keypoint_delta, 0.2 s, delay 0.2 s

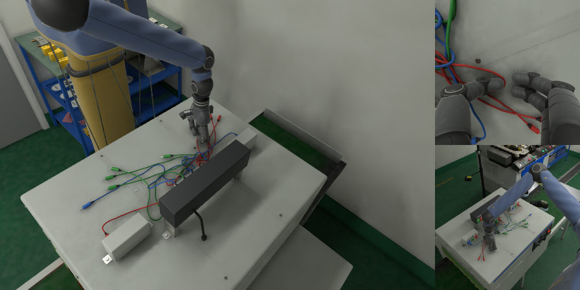R 5 884 838, 0 100 0, -39 1 92, 12, tips 0 -18 159, 15 17 160, -15 16 160. Base. Camera 887, 7 74 67, 100 -9 0

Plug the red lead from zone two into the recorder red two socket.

R490500524502501496498501504t500500499i500500500m500501499 B500500500
